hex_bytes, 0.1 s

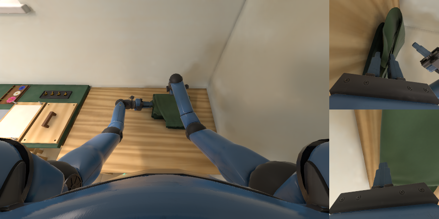R 52 683 592, -6 93 37, 16 37 -91, 0. L -115 761 530, 89 38 24, 37 -93 10, 22. Base. Head 0 57. Camera 1639, 0 84 54, 100 0 0

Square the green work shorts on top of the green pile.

800800800800800800FFF7FE8047F9800800800D66800800800800800
